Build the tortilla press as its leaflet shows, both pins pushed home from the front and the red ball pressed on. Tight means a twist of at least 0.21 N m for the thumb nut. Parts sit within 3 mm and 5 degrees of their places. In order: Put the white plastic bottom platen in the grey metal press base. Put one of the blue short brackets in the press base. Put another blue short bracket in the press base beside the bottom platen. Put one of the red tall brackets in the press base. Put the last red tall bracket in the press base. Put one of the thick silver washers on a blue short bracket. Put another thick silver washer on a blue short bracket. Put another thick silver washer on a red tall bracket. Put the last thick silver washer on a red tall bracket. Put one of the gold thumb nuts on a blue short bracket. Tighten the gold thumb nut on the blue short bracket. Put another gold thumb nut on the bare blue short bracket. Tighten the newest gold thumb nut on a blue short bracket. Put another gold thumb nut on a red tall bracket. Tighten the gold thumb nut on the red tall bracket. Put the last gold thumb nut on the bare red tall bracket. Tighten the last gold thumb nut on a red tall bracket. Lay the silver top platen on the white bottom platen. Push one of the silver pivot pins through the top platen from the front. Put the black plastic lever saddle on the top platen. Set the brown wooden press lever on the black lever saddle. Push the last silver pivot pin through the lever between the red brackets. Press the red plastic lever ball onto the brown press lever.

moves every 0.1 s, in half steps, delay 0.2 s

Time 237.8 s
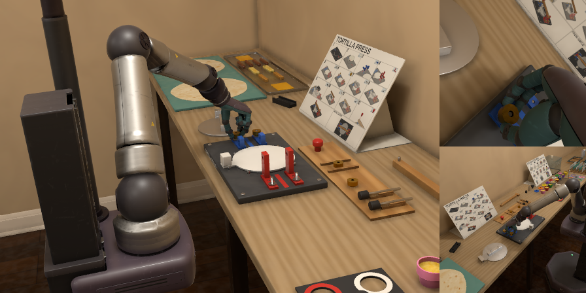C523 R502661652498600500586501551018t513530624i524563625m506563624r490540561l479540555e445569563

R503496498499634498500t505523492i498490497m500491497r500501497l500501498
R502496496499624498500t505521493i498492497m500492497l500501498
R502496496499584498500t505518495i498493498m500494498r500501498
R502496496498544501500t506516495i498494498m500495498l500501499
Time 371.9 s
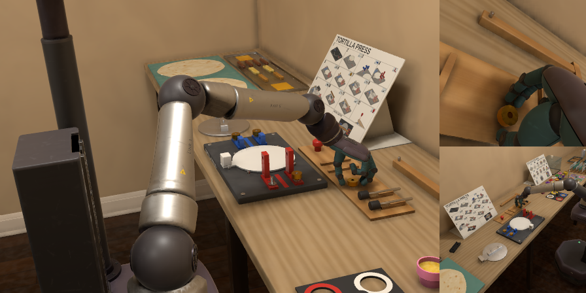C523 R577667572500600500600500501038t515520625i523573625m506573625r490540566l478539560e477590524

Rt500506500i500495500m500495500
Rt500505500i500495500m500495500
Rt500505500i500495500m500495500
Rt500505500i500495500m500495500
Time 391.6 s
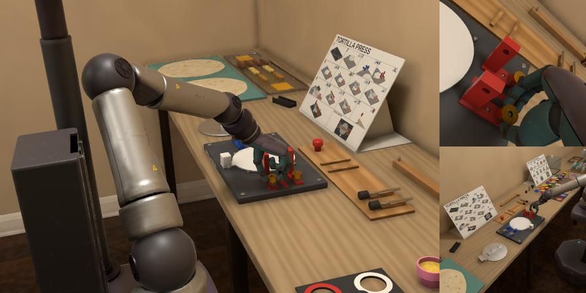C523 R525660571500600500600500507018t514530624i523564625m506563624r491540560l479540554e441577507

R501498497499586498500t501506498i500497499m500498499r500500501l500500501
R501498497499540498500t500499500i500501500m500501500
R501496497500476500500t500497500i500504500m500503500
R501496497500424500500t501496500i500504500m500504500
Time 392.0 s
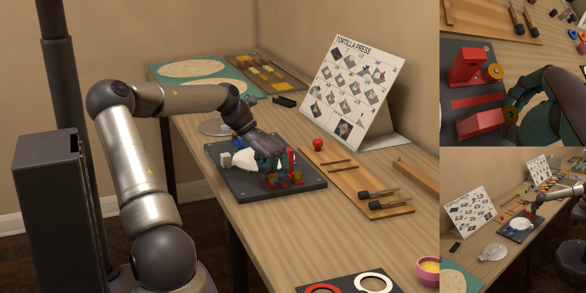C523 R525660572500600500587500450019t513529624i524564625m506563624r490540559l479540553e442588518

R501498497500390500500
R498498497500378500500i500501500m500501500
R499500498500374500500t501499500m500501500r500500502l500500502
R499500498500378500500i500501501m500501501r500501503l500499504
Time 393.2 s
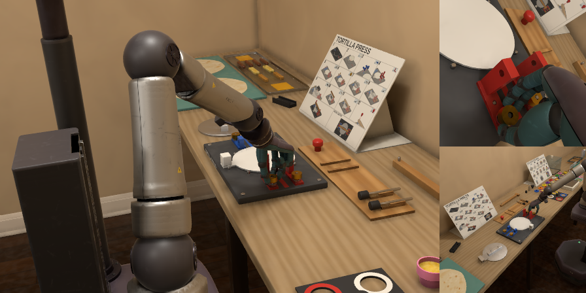C523 R525660571500600500561500579023t516527625i524564626m506565626r490540566l478539559e470559487

R498498497500562500500t501519495i499492498m500492497
R499498498500582500500t502520494i499491497m499491496r500500497l501500497
R499496498499598498500i498491497r500500497l500500498e381564575
R501496497500612500500l500500498
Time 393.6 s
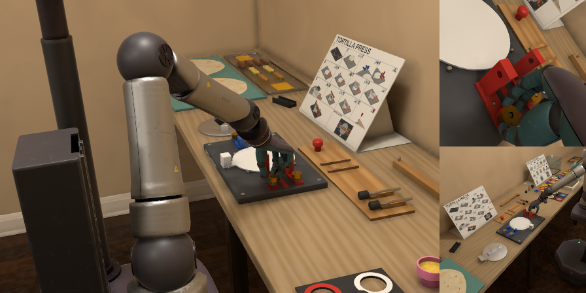C523 R525660571500600500573500569019t515529624i524563625m507564625r491541563l479540557e464560490

R501496497501622497500i498491497r499500497l500500498
R501496497501626497500l500501498
R501496497501626497500r500501497l500501498
R501496497500612500500t502518494l500501498
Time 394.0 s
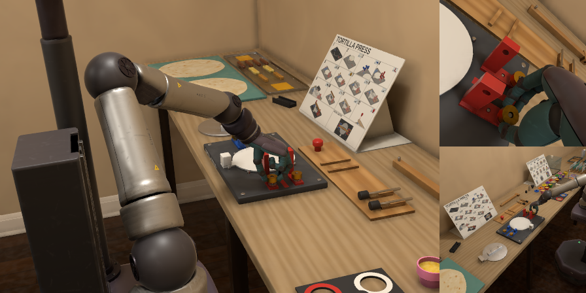C523 R525660572500600500599500513019t515529624i524563625m506564625r490540560l479540554e445572503

R498498497500574500500
Rt502517495i499492498m500492497r500501499l500501499
R498496497501510502500
Rr499501499
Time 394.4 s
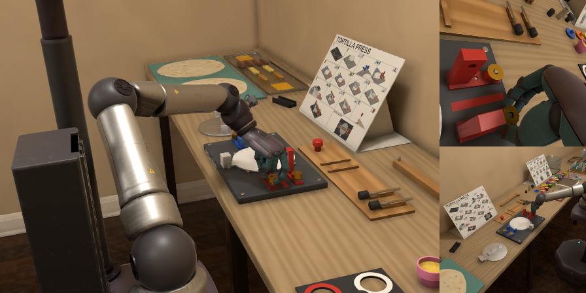C523 R525660572501600500586499449019t515529624i524563625m506564625r490541557l478541552e443587517

Rt501516495r499501499
R500498496498502501500t501511497i499495498m500495498
R500498496500506500500t500502500i500499500m500499500r501500500
R501498497500498500500t500499500i500502500m500502500
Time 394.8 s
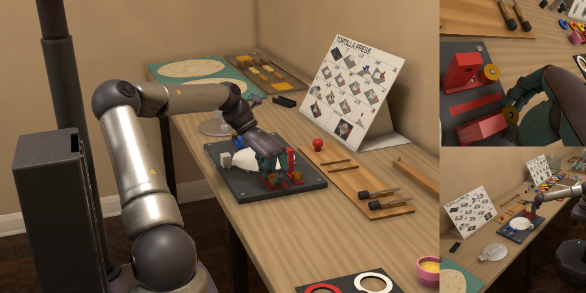C523 R525660572501600501584500446019t515529624i524563625m506564625r490542556l478542551e443588518

R501496497500458500500t500497500i500504500m500504500
R499498498500416500500t500496500i500505500m500505500
R498498497500386500500m500503500
R498498497500376500500
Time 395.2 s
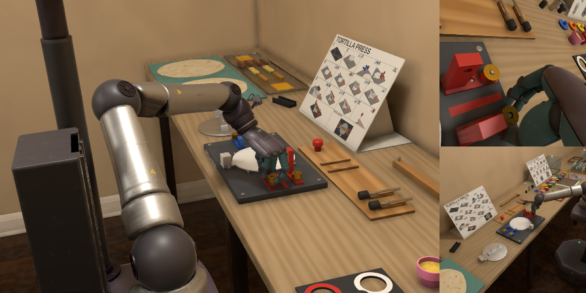C523 R525660572501600500586500449024t515526625i524565625m506566625r491542556l478542551e443587517

R498500497500374500500i500502500r499499504l501498502
R499500498500376500500m500501500l500499503
R499500498502388499500r499499507l500498506
R499498498502400499500r500499505
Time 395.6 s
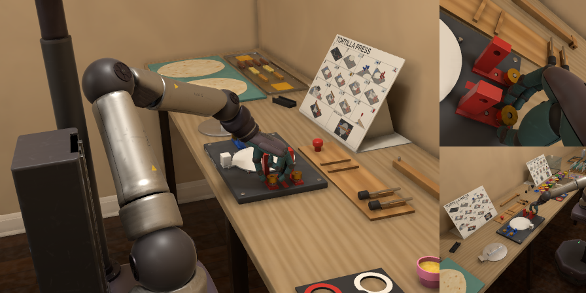C523 R525660571500600500599501516030t515524625i524569626m506569625r491542557l478541552e446572503

R497496499502416499500t500506500i499494500m500495500r500499505l501499505
R499494498502438499500m500495500e583474455
R500494500503464498500t500506500i500494500m500495500
R499496498502488499500t500504499i500498499m500499499
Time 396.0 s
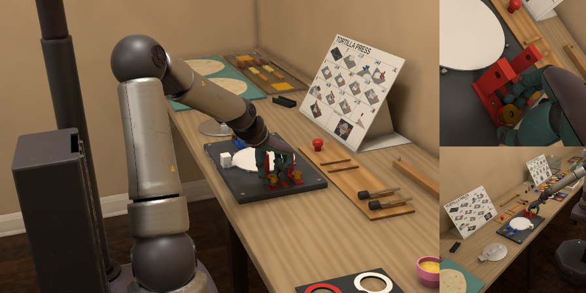C523 R525661571500600499572501570029t515525625i524569626m506569625r490540564l478539558e465560489

R499498498503510501500t501515495i499493497m500494497r500500498l500500498
R499498498501540502500t502525491i498489496m500490496r500500497e452512525
R499498498500564500500t502525491i498489497m500489496l501500497
R499496498500584500500t503526490i498488496m499488495r500500497l501501497
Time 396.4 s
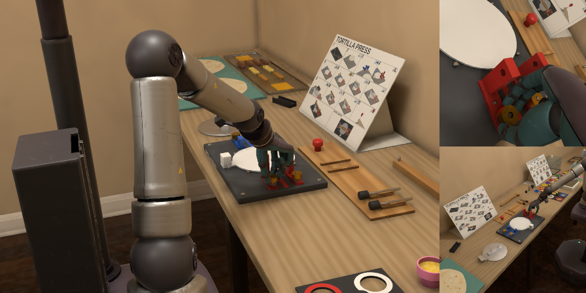C523 R525660571500600500561500579021t515529624i524564625m506565625r490540565l479539559e470559487

R501496497499600498500t503528489i498487496m499487495r500500497
R501496497501614497500t503526490i498488496m499488495l500500498
R502496499501622497500t502525490r500500497l500500498
R501496497502624499500t502523491i498489496m500490496l500500498
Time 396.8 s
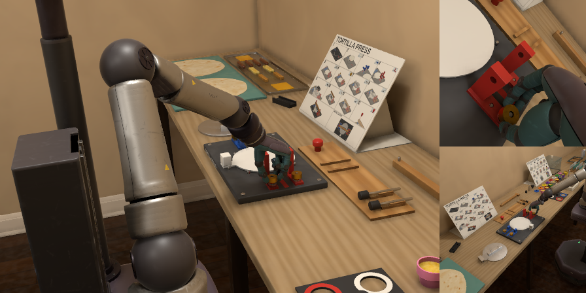C523 R525661571499600500589501545018t515530624i523563625m506565624r490540562l479540555e455565495

R501496497500624500500t502522492i499490497r500501497l500501498
R501496497500612500500t501513496i499494498m500494498r500500499l500500499
R501496497500578500500t500502500i500499500m500499500r500500501l500500501
R501496497500526500500t500498500i500502500m500501500
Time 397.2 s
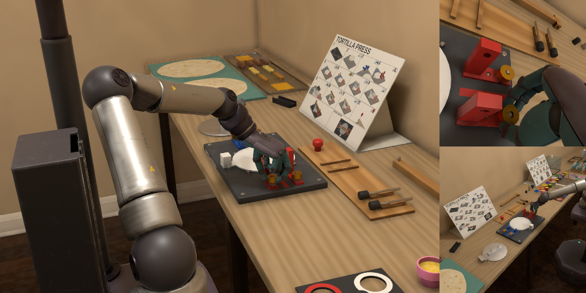C523 R525661572500600501597500475019t515530624i523563625m506565625r490540559l479540553e442580511

R500496496499460503500t501497500i500504500m500503500
R500498496498412501500t501497500i500504500m500504500
R498500497498384501500m500503500
R498500497500376500500m499500500
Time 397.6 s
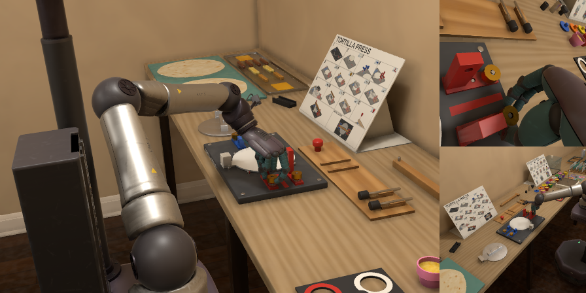C523 R525660572501600500587499451024t515527624i524565625m506566625r490540559l478540554e444586517

R499500498500374500500
R499500498500378500500t499499500i500501500m501500500r500500502l501499502
R499500498502390499500m501501500l500499504
R497500499503402501500i500501500r500500502
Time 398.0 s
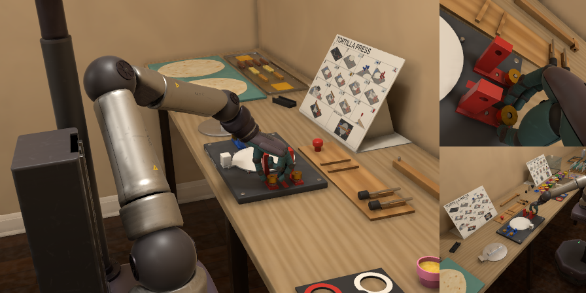C523 R525660571500600499598500518028t516525624i524568625m505568625r490540560l478540554e447571502

R497496499503420501500t500505500i500496500m500496500r500500505l500500504
R499494498502442499500
R499494498502466499500t500505500i500496500m500496500
R499496498502488499500t500505499
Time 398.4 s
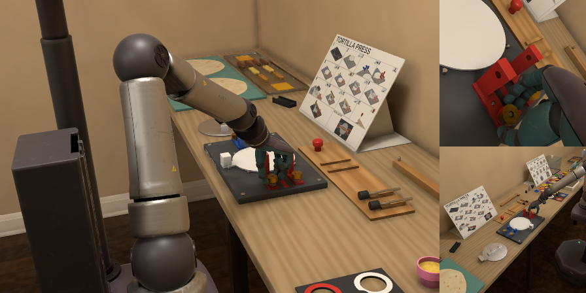C523 R525661571500600499567501574025t515527624i524567625m506567625r490540564l478539559e470559487

R497498499503512501500t502520494i499492498m500492497r500501498l500500498
R499500498500542500500t503532487i498485495m499486494r500500497l501500497
R499500498500566500500t503532486m499486493
R499498498500586500500t504530488i497486495m500486494r500500497l501501497
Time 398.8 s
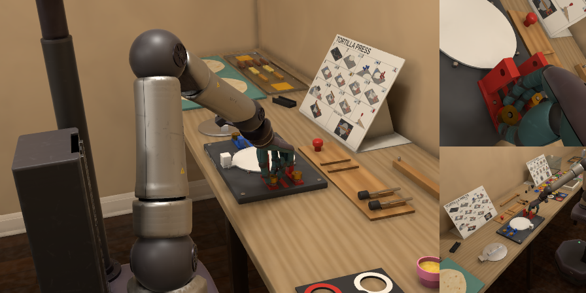C523 R525660571500600500562500579021t515529624i524565625m506565625r490540566l479539559e472558486

R500496500502602499500t504527490i497487496m500488495r500500497
R502496499501616497500t504525491m500489496l500500498
R500496500501624497500t503523492i498489497m500490497r500500497l500500498
R502496499499626498500t503520493i499491497m500492497l500500498
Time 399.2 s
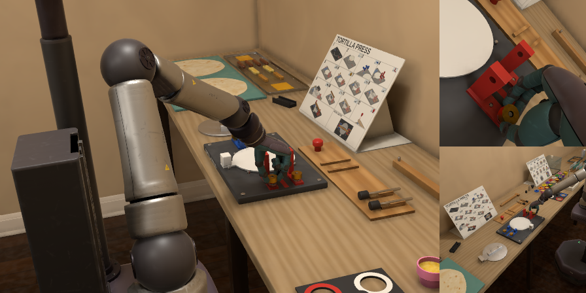C523 R525661571499600500590501544018t515531624i524564625m506563624r491540562l479540555e455564495

R501496497499626498500t502517494i499492497m500493497r500501497l500501498
R501498497499608498500t502515496i499493498m500494498l500501498
R501498497499568498500t502514496
R501496497500532500500t503516495m500493497r499501499l500501499
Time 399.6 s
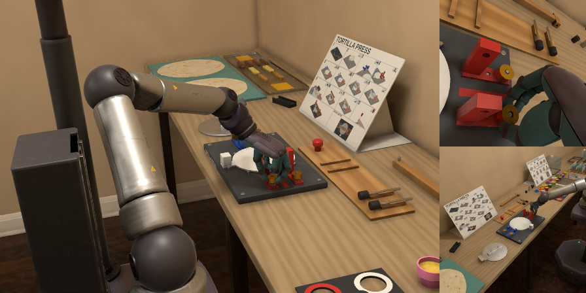C523 R525661572500600500596500473019t514530624i524564625m506564625r491540558l479540553e443580511

Rl500501499
Rr499501499
Ri498492497r500501499
R501498497500502500500t501509498i499496499m500496499
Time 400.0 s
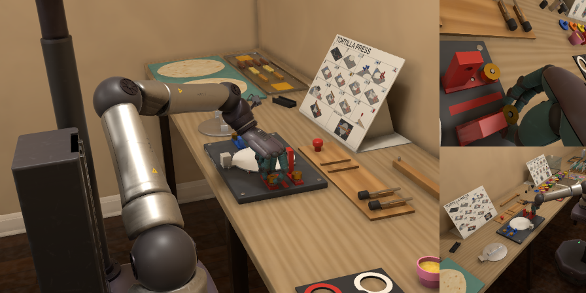C523 R525661572501600500584500446019t515530624i524564625m506564625r490541557l478542551e445587518

R501498497500506500500t500501500i500499500m500499500r500500501
R501498497500490500500t500498500i500502500m500502500r500499501
R501498497500450500500t500497500i500504500m500504500
R499498498500408500500t500497500i500505500m500505500
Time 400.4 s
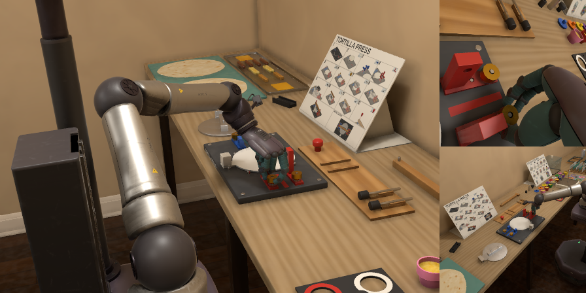C523 R525661571500600500583500444021t514528625i524565625m506564625r490542557l478542551e445587518

R498498497500384500500i500503500
R498498497500376500500t500498500
R498500497500374500500t500499499
R499500498500378500500r500500502l500500502
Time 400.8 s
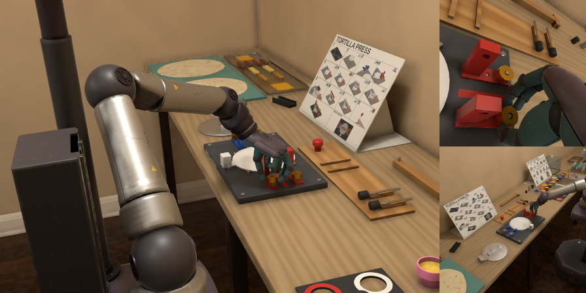C523 R525660571500600500600500492029t514525625i524569625m506569625r490541557l478542551e444578509

R497500499502390499500r500499506l500499503
R497498499502402499500i500501500m501501500
R497496499502422499500t501503500i499496500m501495500r500499507l501497507
R499494498502444499500t501503501r500500504l501498506
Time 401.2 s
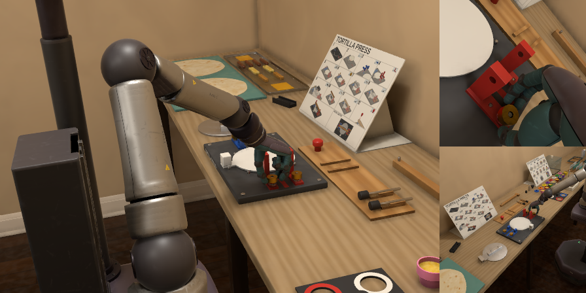C523 R525661571500600499582501558030t514524624i524569625m506569625r490540561l478541553e457563494

R499494498503470501500t500503501m500495500
R499496498503490501500t500503500i500496500m500497500
R499498498501516502500i500499500m500499500
R498500497500546500500t501511497i499495499m500495498r500500499l500500499
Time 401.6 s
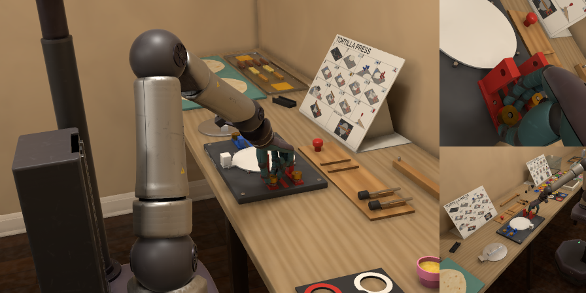C523 R525660571501600500560500580024t515527625i523566625m506565626r490540566l479539559e472558486

R498500497500568500500t502521494i499491497m499490496r500500497l500500497
R497498499502588499500t503525491i498488496m499488494l501500497
R500496500502604499500t504525490i498487495m499487494r500500497e389560575
R500496500501618497500t505526490i498487495r500500497l501501498
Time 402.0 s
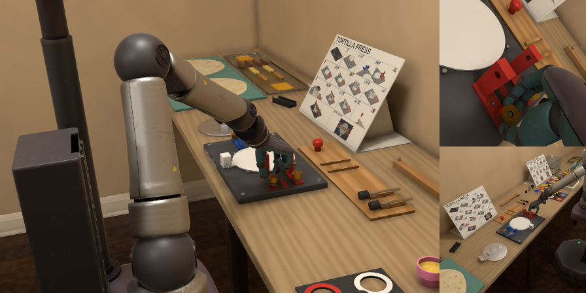C523 R525661571500600500579500562019t514530624i524564625m506563625r490540564l479539558e465560490

R500496500499624498500t505527490i498485495m500486494l500500498
R500494500499626498500t505526491i498486496m500487495r500500497l500500498
R500496500500626500500t505525491i498487496m500488495r500500497l500500498
R499496498500606500500t502513496i499494498m499494497r500500499l500501499
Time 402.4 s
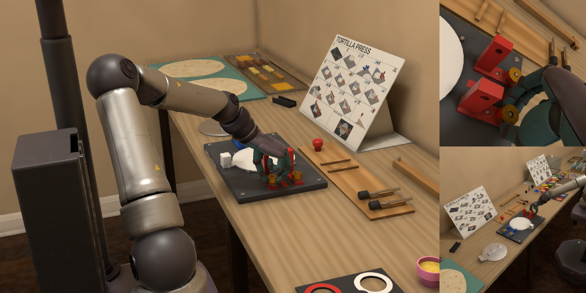C523 R525661571500600500600500499018t514530624i523564625m506562625r490540561l479539555e447572503

R499496498500570500500t500500499i500500499m500500499r500500502l500500501
R501496497500512500500t500498500i500502500m500502500r500500502
R501496497500452500500t500496500i500504500m500503500
R501496497500406500500t501497500m500503500
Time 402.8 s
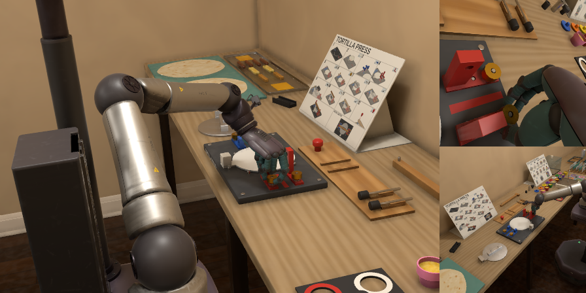C523 R525661571500600500584500446021t513529624i524565625m506564625r490540560l479540554e446585516

R499498498500382500500i500501500
R499500498500376500500t500498500m500502500r500500501l501500501
R499500498500374500500t501499500i500501500m500502500r500500502l500500502
R498500497502382499500m500502500
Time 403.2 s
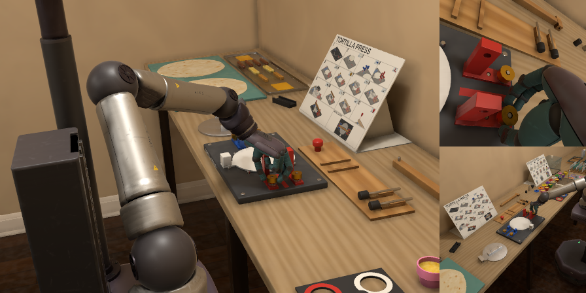C523 R525660571500600500600500495027t514525624i523568625m506567625r490540561l479539555e446576508

R498500497502394499500r500500502l500500502
R499498498502406499500t501500501m500499500r500500503l500500503
R500496500502424499500t500503501i500496500m500496500
R502494499502446499500
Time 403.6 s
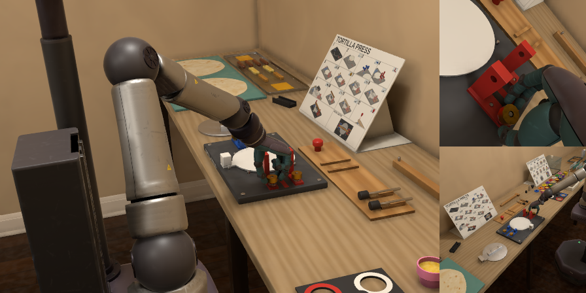C523 R525661571500600499581501559030t515525624i524569625m506569625r491540564l479539557e459562493

Rt500505500i500496500m500496500
R499496498502492499500t500501500i500496500m500497500
R499500498500520500500t501511497i500497499m500497499r500501499l500500499
R498500497501548502500t502521494i499493498m500493497r500500497l501500497
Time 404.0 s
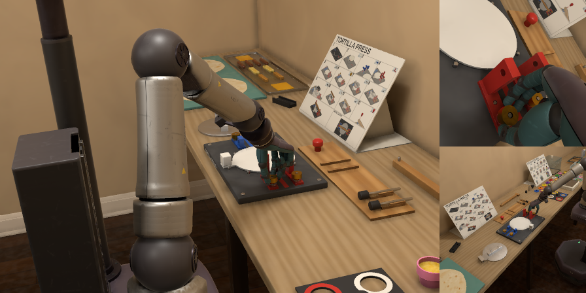C523 R525661571500600500560500580023t515527625i524565625m506565625r491540566l478539559e473558485

R499500498500570500500t502524492i499492497m500491496
R499498498502590499500t503523492i498491497r500500497
R500498500501606497500t504524491i498489496m499489495r500500497l500500498
R500496500501618497500t504526490i498488496m499488495l500500498
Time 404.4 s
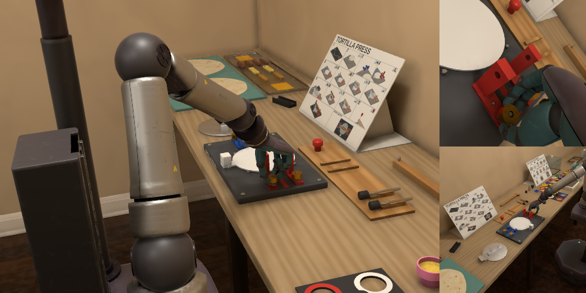C523 R525661571499600500579501561019t514529624i524564625m506564625r491540563l479539557e465560490

R502496499501624497500r499500497l500501498e430586591
R502496499500626500500m500489495r499500497l501501498
R502496499500626500500t504524491i498489497l500501498
R501496497500602500500t504523492m500490496r500501498l500501498
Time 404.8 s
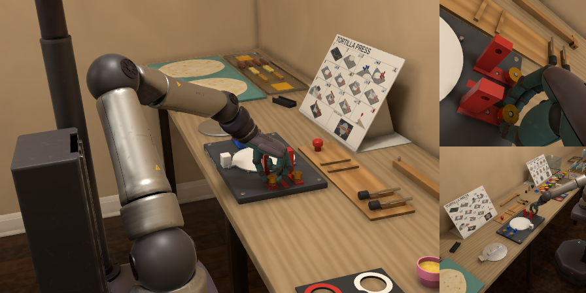C523 R525661571500600500600500497019t514530624i523564625m506563624r490540560l479540554e448572503

R501498497499560498500
Rt504521493i499490497m500491497r500501499l500501498
R501496497500506500500t503520493i499491497m500492496r500501499
Rt503519494m500492497
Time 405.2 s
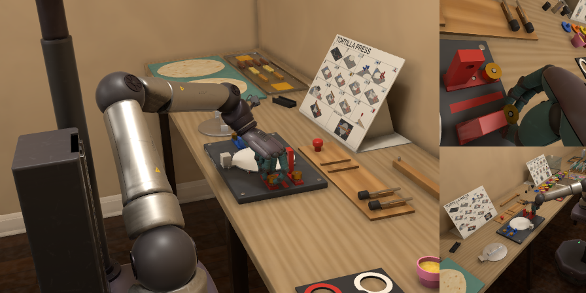C523 R525661572501600500585500447019t515530624i523564625m506563625r490541557l478541552e447584516

Rt503517495i499492498m500493497
R501498497500504500500t501508498i499496499m500496499
R501498497500510500500t500500499i500501500m499500500
R501498497500486500500t500498500i500502500m500502500
R501498497500442500500t500497500i500505500m500504500
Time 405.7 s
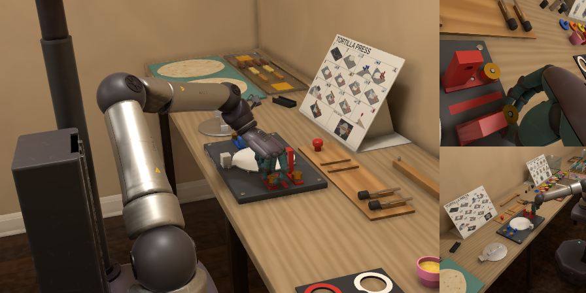C523 R525661571500600500584500446020t515529624i523564625m506564625r490542557l478542551e447584516

R499496498500400500500t500498500i500504500m500504500
R498498497500380500500t500498500i500502500m500503500
R499500498500376500500t500498500r500499501l500500501
R499500498500374500500m500501500r500498503l500499501
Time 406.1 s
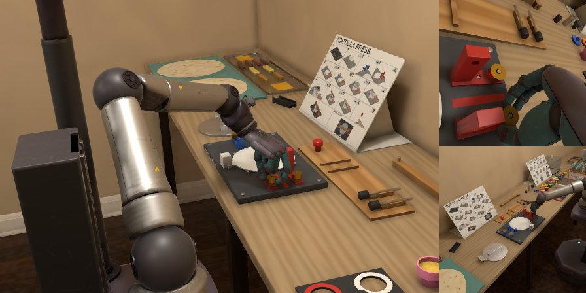C523 R525661571500600500595500468027t515525624i523569625m506567625r490542557l478542551e446579511

R499500498500382500500r500499506l501498505
R496498498502394499500i500501500m500501500l500499503
R496498498502406499500t500502500i500499500m500498500r500500507l501499507
R497496499502426499500t500505500i500496500m500496500
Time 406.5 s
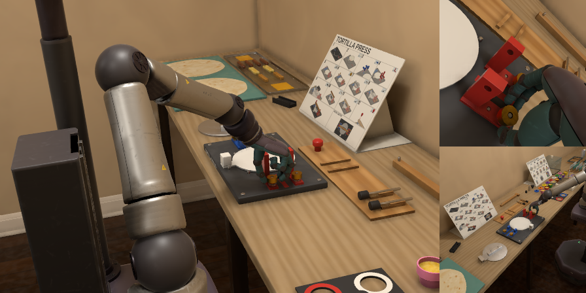C523 R525661571500600499592501540030t515524624i523569625m506569625r490540560l478541553e456565496

R499494498502448499500r500500503
Rt500504500i500496500m500496500
R499496498503494501500t500501500i500501500m501500500
R499500498501524502500t501514496i499495498m500495498r500501498l500500499
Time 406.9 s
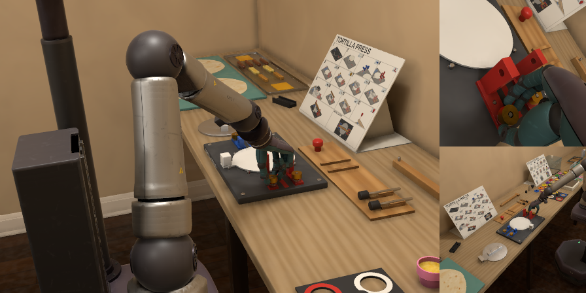C523 R525661571501600499564500577024t515527624i523566625m506566625r490540566l479539559e472559486

R499500498501552502500t503528490i498488496m499488495r500500497l500500497
R499500498500572500500t504536484i498483494m499484492r500500497
R500498500499590498500m499484493r500500497l501500497
R502496499499606498500i498484495m499483493r500500497
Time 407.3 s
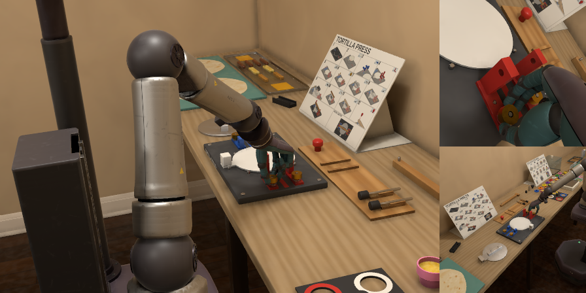C523 R525661571500600500569500572020t514529624i523564624m506564624r490540565l479540559e469559487

R502496499501618497500t504532486i498485495m499484493r500500497l501501498
R501496497501624497500t504530488i498486496m500485494r500500497l500500498
R501498497502626499500t504527489i498488496m501487494l500500498
R501498497500624500500t503522492i498490497m500489496r500500498l500500498
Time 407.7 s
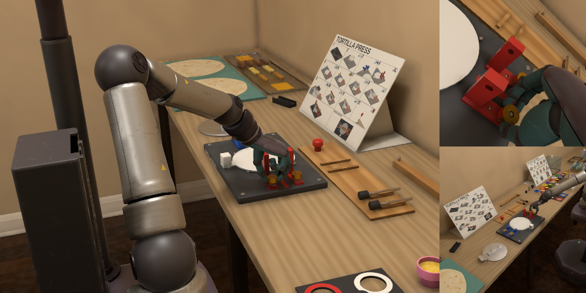C523 R525661572500600500598500522018t514530624i523563625m505564624r490540561l479540555e451568499

R501498497500598500500t501510497i499495498m499495498r500500499l500501500
R501498497498560501500t500499500i501500500m499500500r500500501l500500501
R500498496498498501500t500498500i500502500m499502500
R500498496498440501500t500496500i500504500m500504500
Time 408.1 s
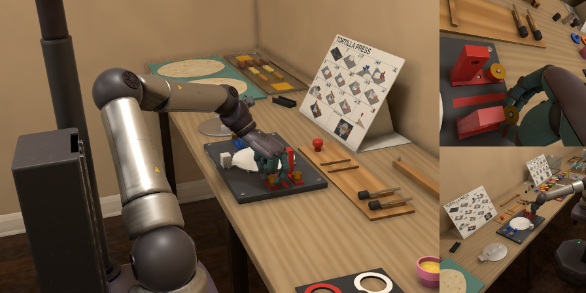C523 R525661572501600501588499453019t514529624i523563625m506564625r491540559l479540553e447582514

R500498496500398500500i500505500m500504500
R498498497500380500500i500502500m500502500
R499500498500376500500t500498500r500500502l501500501
R497500499500374500500i500501500m501500500r500500503l500500502
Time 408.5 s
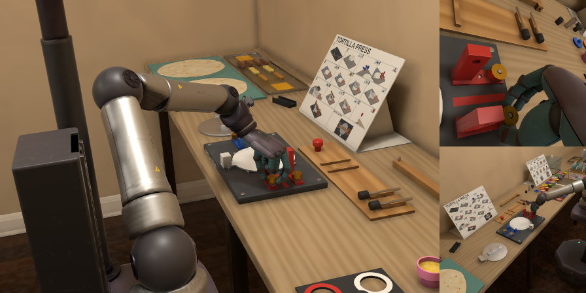C523 R525661571500600500596500470027t514525624i524567625m505568625r491540560l479540554e447578510

R499500498500384500500t501499500m501501500r500501503l500500503
R499500498500396500500r499501503
R499498498502408499500t501503500i500498500m500497500r499500503l500499503
R499496498502428499500t500504500i500497500m500496500
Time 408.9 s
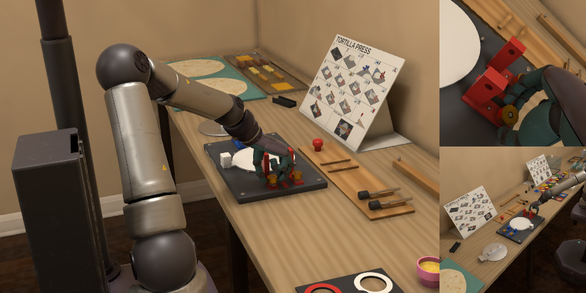C523 R525661571500600500591500541030t514524624i524569625m506569625r491540563l479540556e456564495

R501494497502450499500t500504500i500497500m500495500r500500502
R499494498502476499500t500503500i500497500m500496500
R499498498503496501500t500503500i500497500m500499500
R497500499501526502500i499500500m500498499
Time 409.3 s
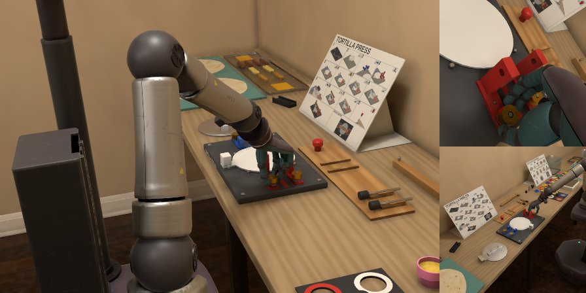C523 R525661571501600499563500577024t515527624i524566625m506566625r490540566l478539559e472558486

R499500498501554502500t502518495i499493498m500491496r500500498l501500499
R497500499500574500500t503531488i498486495m499485493r500500497l501500497e408526553
R499498498501592497500t505534485i498484494m499483492
R499496498501608497500t505532486m499482493r500500497l501500497
